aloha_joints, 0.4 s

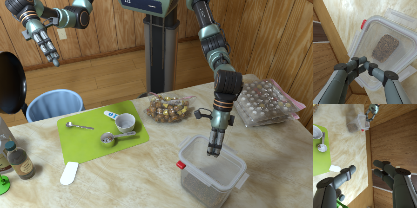R joints 63 -7 66 45 -92 -32, 716 -1 453, 35 77 -53, 40 39 83, 40, tips 0 -30 145, 12 28 146, -12 28 146. L joints 49 37 56 29 -80 -9, 686 572 249, 49 9 -87, -85 -17 -50, 0, tips 0 5 145, 12 -3 146, -12 -3 146. Torso joints 730. Camera 1221 633 974, -63 -32 -71, -45 89 0
[0.861, 0.639, 0.978, 0.513, -1.393, -0.159, 0.00, 0.000, 0.005, 0.145, 0.012, -0.003, 0.146, -0.012, -0.003, 0.146, 1.105, -0.114, 1.153, 0.782, -1.602, -0.554, 0.32, 0.000, -0.030, 0.145, 0.012, 0.028, 0.146, -0.012, 0.028, 0.146, 0.730]

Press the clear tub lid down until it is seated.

[0.835, 0.636, 0.951, 0.521, -1.344, -0.170, 0.00, 0.000, -0.002, 0.141, 0.012, 0.002, 0.143, -0.012, 0.003, 0.143, 1.105, -0.114, 1.153, 0.783, -1.602, -0.554, 0.32, 0.000, -0.029, 0.145, 0.012, 0.028, 0.146, -0.012, 0.028, 0.146, 0.730]
